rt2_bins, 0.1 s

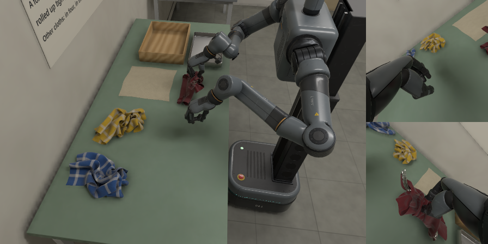R 483 23 130, 0 0 -100, 100 7 0, 1, tips 17 35 124, 24 52 125, 6 52 125, -13 48 121. L 434 309 136, 1 0 -100, -98 -21 0, 20, tips 17 -28 124, 25 -65 124, 6 -65 125, -13 -40 67. Base. Camera 364 1095 963, 11 -67 -73, -99 -17 1

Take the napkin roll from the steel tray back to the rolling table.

0 128 128 128 128 128 128 255 128 128 128 128 128 128 128 128 128 128 128 128 128 128 128 128 128 128 199 128 128 128 128 128 128 128 128 128 128 128 128 129 128 140
